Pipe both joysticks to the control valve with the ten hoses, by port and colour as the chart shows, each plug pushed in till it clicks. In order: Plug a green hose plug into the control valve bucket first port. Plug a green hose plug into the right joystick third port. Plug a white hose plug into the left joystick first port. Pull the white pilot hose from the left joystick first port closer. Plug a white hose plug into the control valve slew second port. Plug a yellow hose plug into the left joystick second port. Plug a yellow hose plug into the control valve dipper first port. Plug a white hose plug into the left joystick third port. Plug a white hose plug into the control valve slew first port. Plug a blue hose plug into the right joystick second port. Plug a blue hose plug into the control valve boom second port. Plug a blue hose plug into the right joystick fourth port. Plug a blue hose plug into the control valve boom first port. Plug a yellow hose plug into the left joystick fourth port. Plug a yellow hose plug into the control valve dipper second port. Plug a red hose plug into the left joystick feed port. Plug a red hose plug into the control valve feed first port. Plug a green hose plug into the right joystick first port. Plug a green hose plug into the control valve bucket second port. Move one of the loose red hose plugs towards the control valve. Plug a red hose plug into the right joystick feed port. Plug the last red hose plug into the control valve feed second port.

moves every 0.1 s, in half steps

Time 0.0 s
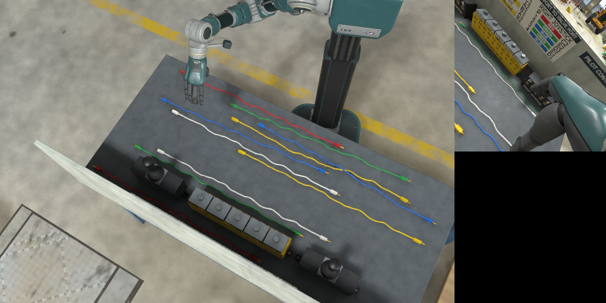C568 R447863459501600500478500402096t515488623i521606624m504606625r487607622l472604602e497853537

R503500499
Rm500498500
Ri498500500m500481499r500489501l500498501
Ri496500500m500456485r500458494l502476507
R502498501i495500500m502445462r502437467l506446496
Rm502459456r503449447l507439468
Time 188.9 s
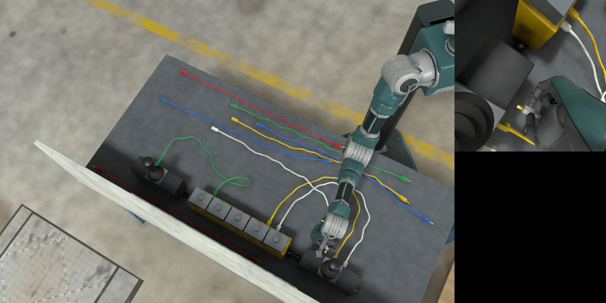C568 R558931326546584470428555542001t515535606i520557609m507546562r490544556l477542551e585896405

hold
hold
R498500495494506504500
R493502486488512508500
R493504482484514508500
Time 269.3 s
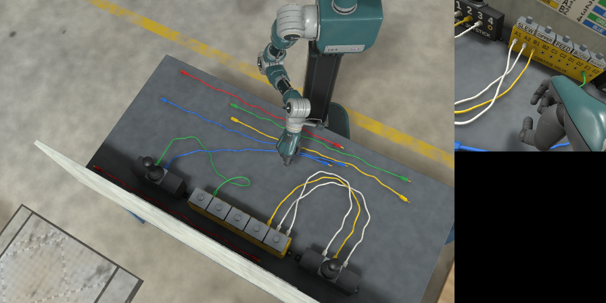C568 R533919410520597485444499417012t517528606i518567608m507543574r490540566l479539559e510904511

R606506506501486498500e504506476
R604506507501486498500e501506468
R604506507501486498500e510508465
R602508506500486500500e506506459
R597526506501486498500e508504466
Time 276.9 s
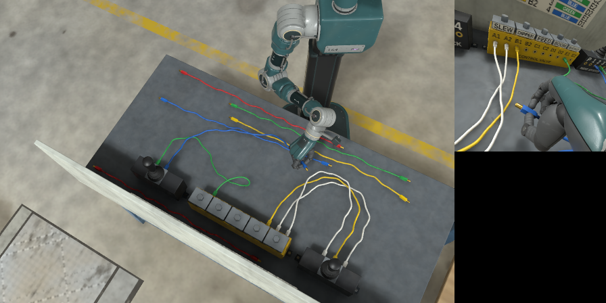C568 R536921402507596473414492449002t517534607i519557608m507545563r490543556l478541551e511906494

R411496491497536507500t502516490i503484490m500500499
R409496490498536506500t501512493i502488493
R411496491498534506500t501511493i502489493
R411498489500536506500e486496481
R410498488499536508500t502514492i500487491m500500501e487496475
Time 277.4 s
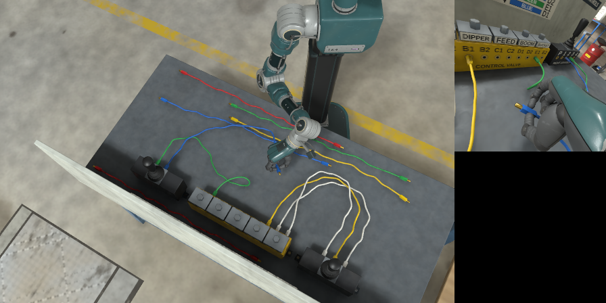C568 R511921398493596472403487480002t517534606i520557608m507545562r490543555l478542550e509905491

R410496488499536508500e493498475
R411496491500536506500t502515491i502485490e504500476
R411496489500536506500t502517489i504484489
R411500489500536506500t503520487i504482487
R410502486500536506500t503522486i504480485
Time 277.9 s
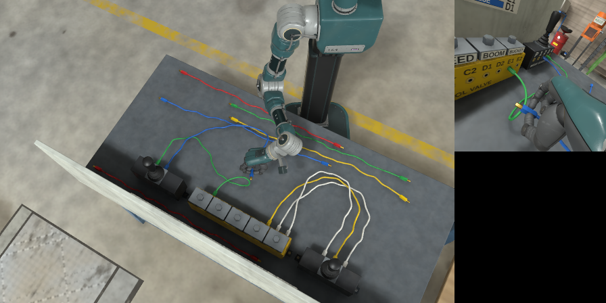C568 R486921395479595476402481512002t517534606i518557608m507545563r490543555l478542550e509904483

R415512481501534507500t503523485i505479484
R423524476501534507500t503524484i505478483e490486446
R443534476501536507500e499484441
R460536477501536507500
R480532481502530505500
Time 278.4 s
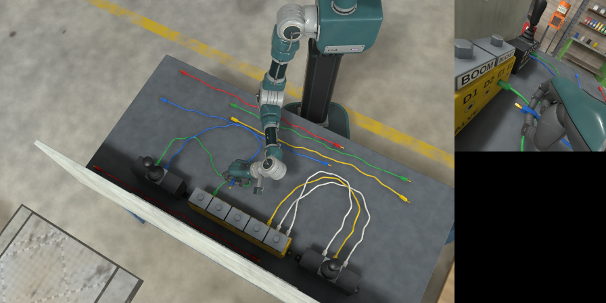C568 R469928389468594486411476539002t518534607i519557608m507545563r490543555l478542550e508901469

R492524488500524504500
R498512495
R500502500499504502500
hold
hold
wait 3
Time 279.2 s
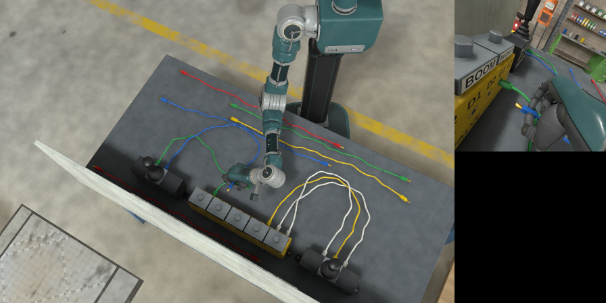C568 R468931387465593490417474549002t518534607i519557608m507545563r490543555l478542550e511899463

R504500502
hold
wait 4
R488498486504494495500
R478498471508490492500
R474500463505492493500
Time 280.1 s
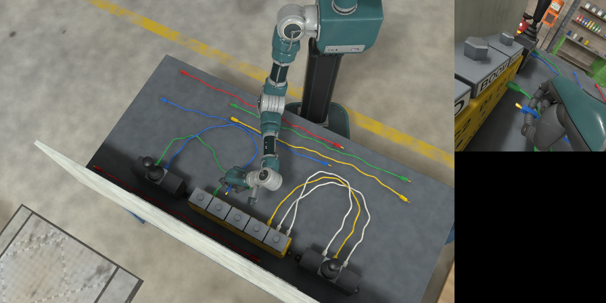C568 R465932383469595492414475544002t518534607i519557608m507545563r490543555l478542550e509898460

R480500465501496498500
R486498472
R489498480
R491498485
R494498489
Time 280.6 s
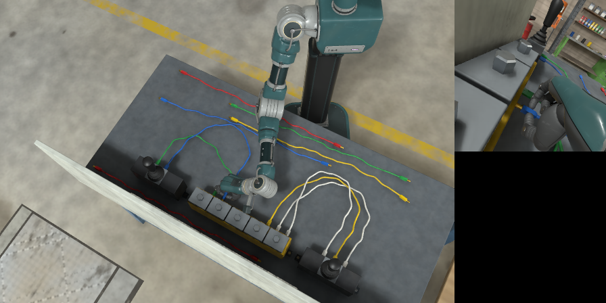C568 R461932376469595491413476543002t518534607i519557608m507545563r490543555l478542550e508894453

R495498491
R497498492
hold
hold
hold
R497498492500506500500
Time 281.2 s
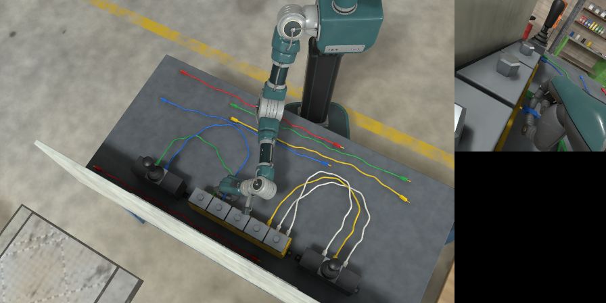C568 R461932376469595491413476543002t517535607i519557608m507545563r490543555l478542550e508893452

R495498487500512500500
R495498487500514500500
R495498487499514502500
R492498484500514500500
R492496484500512500500
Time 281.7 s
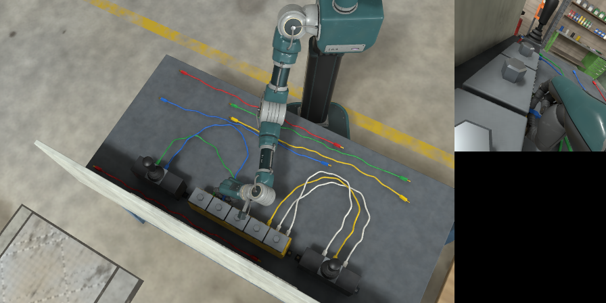C568 R460932374468595495419475552001t515535606i519557608m507545563r490543555l478542550e509888444

R494496484501510498500
R495494487503506497500
hold
R500496496500502500500
hold
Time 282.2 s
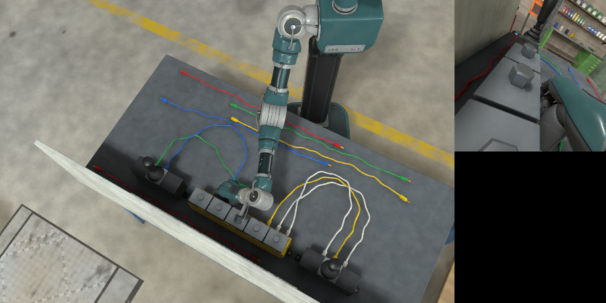C568 R459931373470595499422475557001t512535606i519557609m507545563r490543555l478542550e509884440

hold
R500498500497490501500t506518489i504482487
R502498505497480501500t502506497i501493497
R503500508497476501500t500499500i500501500
R504502510497476503500t499499500
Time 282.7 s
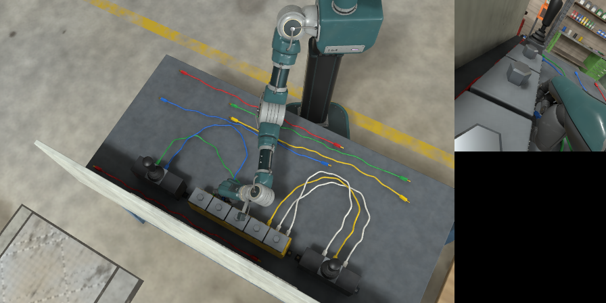C568 R460931373469595494416476549002t513535606i518558609m507545563r490543555l478542550e509889446

R505502513499484502500t499498500i500502500
Rt499497500i500502500
R505500509t499494501i499507499m500499502r500499501l500499501
R508498508t502491501i499509499m500499505r500497503l501498503
R509488510t504493500i499506499m500500506r500499505l501498506
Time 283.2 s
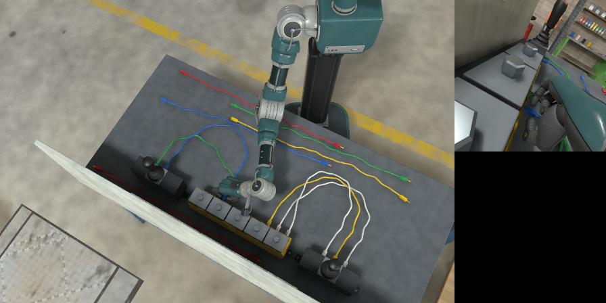C568 R460932374469595492413476543012t513528607i518565608m507544565r490542556l478541551e508892451

R506478516t504499500i500502500m500500506r500499504l500499504
R504464528m500500506r500499507l501498503
R499454543500502500500i500499500m500499505r500499505l501498503
R485454565498510499500r500500504l501499504
R471464585498518499500r500500502e495522543
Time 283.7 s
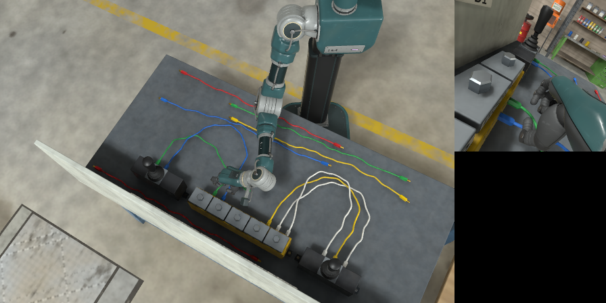C568 R460924382470595492414476544014t517527607i518567608m507544573r490540564l479538557e506896458

R460478594496528498500e510522537
R455490596497534497500e516516529
R451498595497536497500
R451500595497536497500
R450500594496536498500e497508523
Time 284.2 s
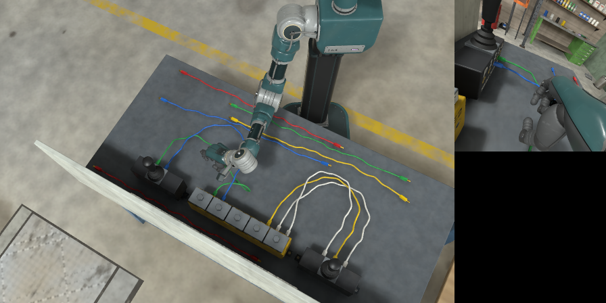C568 R447920409471596497430481569013t517527607i517567608m507543574r490540566l479539559e507900468

R451500595496536498500e505506515
R454500593496536498500
R451498595494536498500
R449498596494536498500e496502505
R450500594496536500500e496500500
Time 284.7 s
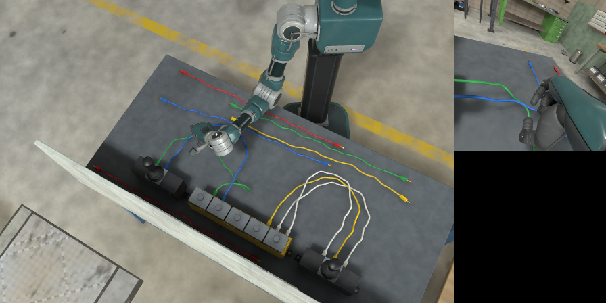C568 R433920434474596502456486589013t517527607i517567608m507543574r490540566l479539559e506902472

R453500591496536500500e492496494
R450498594496536500500e488492488
R450498594496534500500e490490476
R451500595496534500500e484486471
R452500593496536500500e478480460
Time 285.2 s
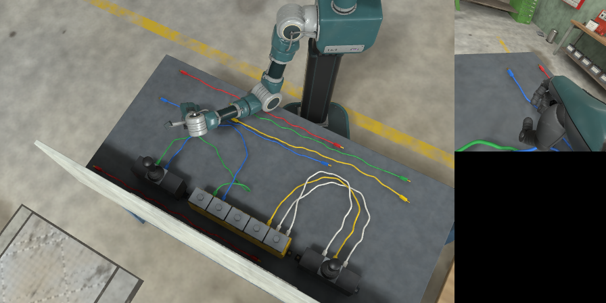C568 R419921458475597506487491599013t517527607i517567608m507543574r490540566l479539559e504900469

R451500595495536502500e470472453
R452502593495536502500e460464451
R452508593497536503500e447462467
R453526586497536503500
R457542577497534503500
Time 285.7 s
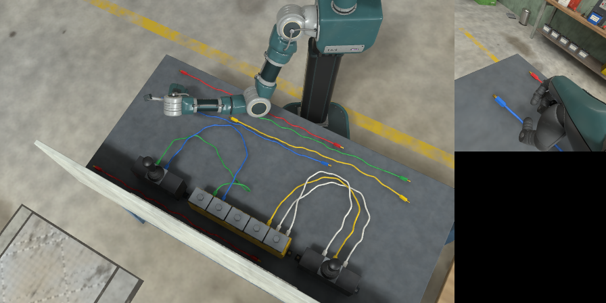C568 R405924482477597509520495598013t517527607i517567608m507543574r490540566l479539559e493892460

R470554555497534503500
R485558531497534503500
R497548512496530505500
R500532504497524503500
R501516503497514501500
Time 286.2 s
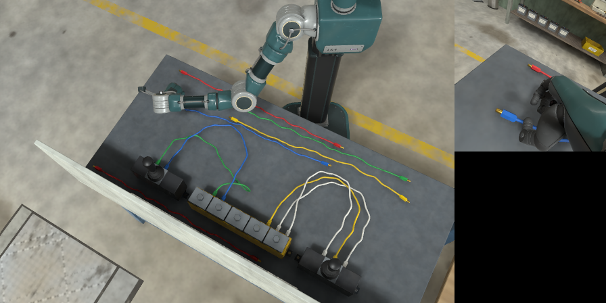C568 R400937490478597513547499588013t517527607i517567608m507543574r490540566l479539559e483887463

hold
hold
hold
R488500502499498502500
R473504502499496502500
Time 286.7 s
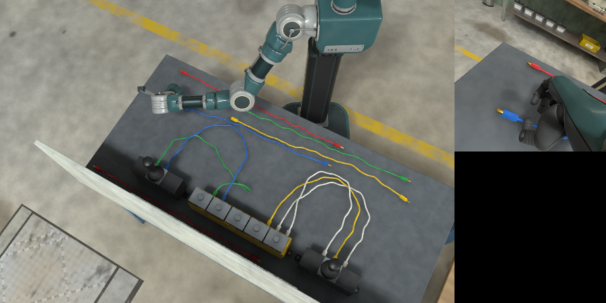C568 R400938490478597513549500587013t517527607i517567608m507543574r490540566l479539559e481886464

R469512502500494500500
R475520503500494500500
R486524503499494502500
R496522500
R500512500499498502500
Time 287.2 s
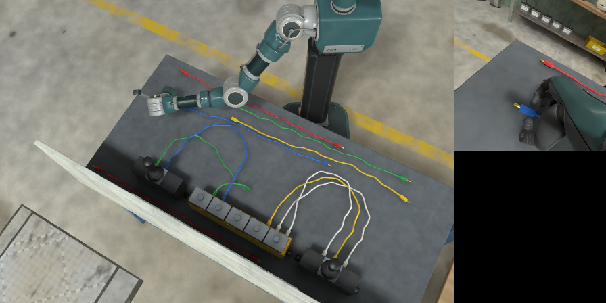C568 R393943490477597511544500590013t517527607i517567608m507543574r490540566l479539559e476884467

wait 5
R503498503
hold
hold
hold
hold
R504502502501500498500
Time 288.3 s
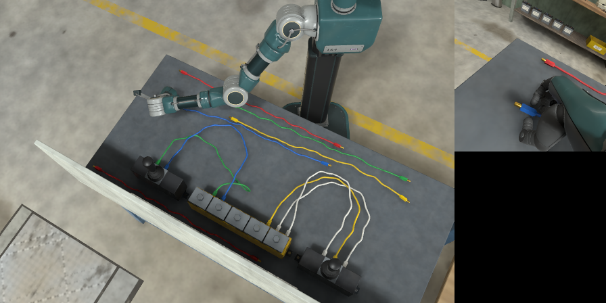C568 R393944490476596511544500590013t517527607i517567608m507543574r490540566l479539559e476884467

R506504502
R503504503
R503504503
R504504502t501500500
R502498501
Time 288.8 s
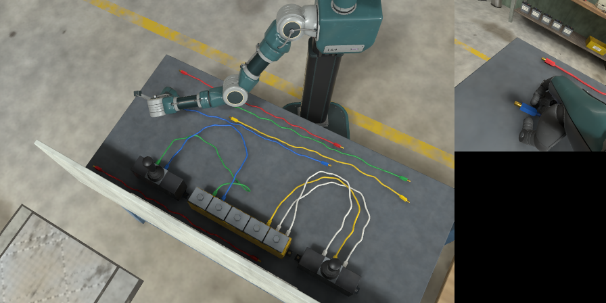C568 R393945490477597511544500590013t517527606i517567608m507543574r490540566l479539559e475883467

Rt501501500
hold
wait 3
R504498502t500502500i500497500
R504498502499500502500t500504500i501495500
R503498503497500503500t500504500
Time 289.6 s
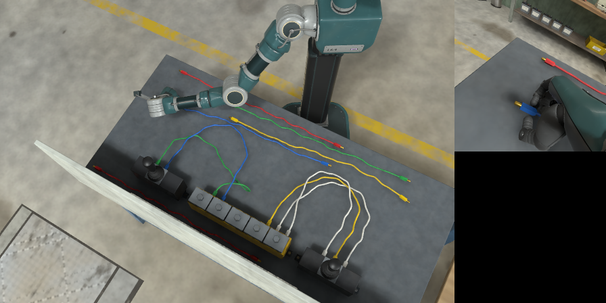C568 R393945490477597511544500590010t518529606i518564608m507543574r490540566l479539559e476884467

R503498503494500504500t500503500i501495500
Rt500502500i500495500
R504498502t500502500i500495500
Rt500499500i500499500
Rt501507496i502492495m500500499r500500499l500501499
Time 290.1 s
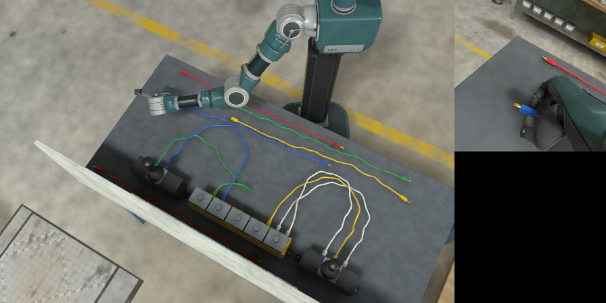C568 R393945490475596509544503590004t518532607i518559608m507543574r490540566l479539559e477884467

Rt502517490i504484489m500500497r500500497l500500498
Rt503523486i505480485l501500497
Ri504481487m500500497r500500497l501500497
Rt503523485i505479486m500500497r500500497
Rt502523485m500500497r500500497l500500498
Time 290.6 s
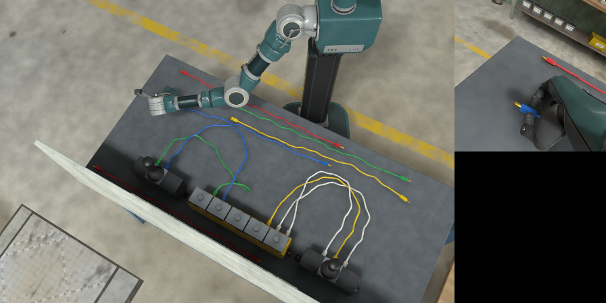C568 R393945490475596509544503590001t519535606i519557607m507544570r491540562l479539556e477884467

Rm500500497r500500497l500500498
Rm500500497r500500497l500500498
hold
Ri505478484m500500497r499501498l500501498
R504494502
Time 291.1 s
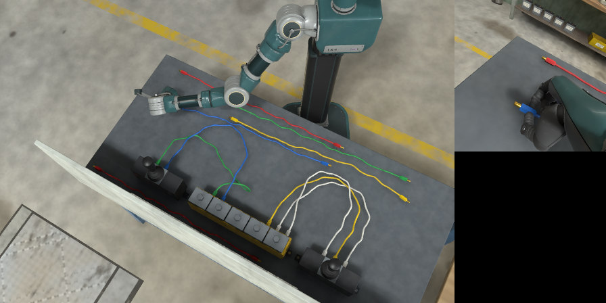C568 R393944490475596509544503590000t519535606i518557607m507544566r491540559l479539553e477884467

R504484502500498500500
R502468501497490501500m500501498r500501499l500501499
R503454499497482503500
R504442495495472502500
R505438489493466501500r500501499l500501499
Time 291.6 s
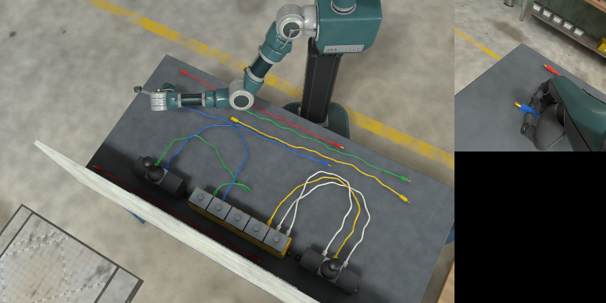C568 R393937489474596505535505593001t519535606i519557608m507545563r490541557l478541551e482887465

R504440480492464503500
R504448469492464503500
R503458456493464501500
R503468447493464501500
R504476443492466499500
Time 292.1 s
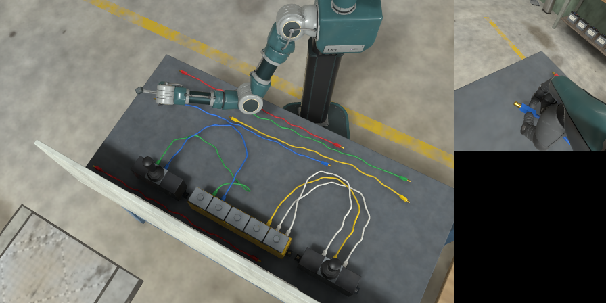C568 R394923479474596488499513599001t519535606i519557608m507545562r490542556l478542551e489890461

R505482441492466499500
R506488440492464499500
R506494440492464499500
R504494439492464499500
R502498438492464499500
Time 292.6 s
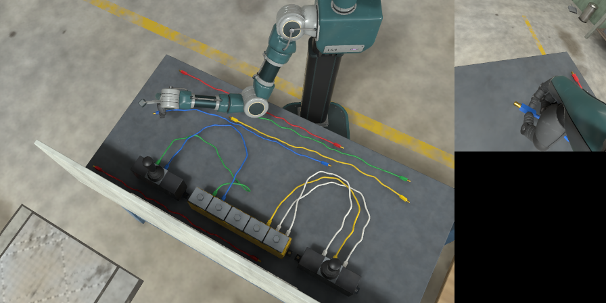C568 R395920463481595475471519594001t519535606i519557608m507545562r490542556l478542551e493891458

R503500436491464496500
R505498437491464496500
R504498439493464497500
R501500440493464497500
R498512443493466495500
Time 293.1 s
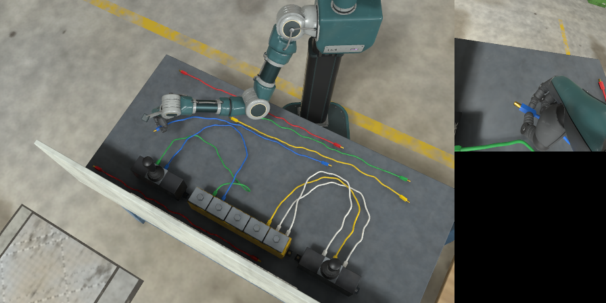C568 R397920445494593464443527578001t519535606i519557608m507545562r490542556l478542551e494890456

R492524447493466495500
R489536454493464495500
R487538464493464495500
R489534476495470496500
R493524486497476497500
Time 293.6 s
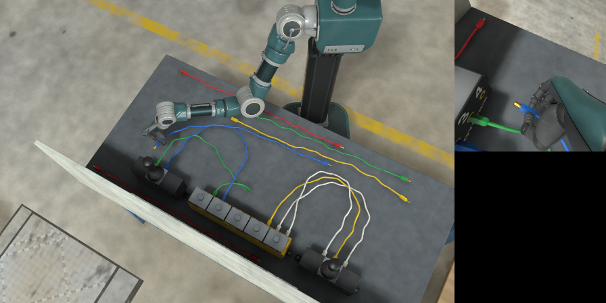C568 R394929432513591460422534552001t519535606i519557608m507545562r490542556l478542551e489888458

R498512495499486497500
hold
hold
hold
R490498487498494499500
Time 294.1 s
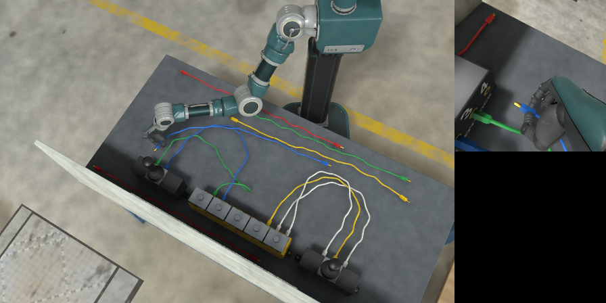C568 R394931431517590461419536547001t519535606i519557608m507545562r490542556l478542551e487888458

R478500471498488499500
R474502463498490499500
R481502464
R486498472
R491496479
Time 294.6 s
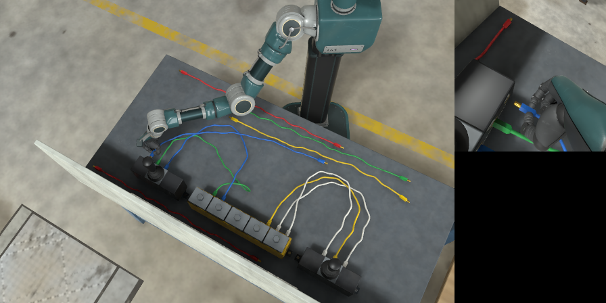C568 R388932422520590461417537542001t519535606i519557608m507545562r490542556l478542551e480881456

R493496486
R494498489
R495498491
R498496495
R499496497
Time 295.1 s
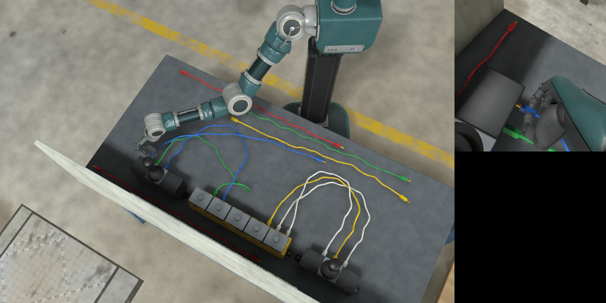C568 R387932419520590461417537542001t518535606i518557608m507545562r490542556l478542551e477878456

R499496497
hold
hold
R498496495503506499500
R496496490505510498500
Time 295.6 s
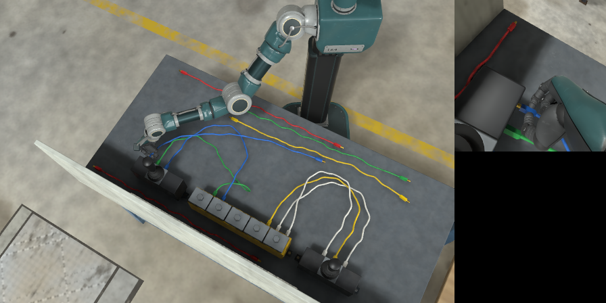C568 R386932419519590461418537544001t518535606i518557608m507545562r490542556l478542551e477877455

R495496487506512496500
R495496487506512496500
R495494487506512496500t503522485i505477482r500501500
R495494485506510496500
R495494487506506496500
